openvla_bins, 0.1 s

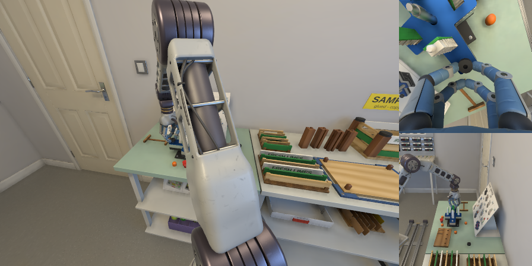R -157 24 776, 0 86 52, -70 37 -61, 20, tips 17 -17 146, 18 19 147, -18 5 142, -18 -6 143. Base. Head -52 31. Camera 511, 0 -86 -51

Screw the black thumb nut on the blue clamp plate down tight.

128 128 128 128 128 128 36 128 124 129 128 134 130 128 131 129 128 125 129 128 128 128 128 128
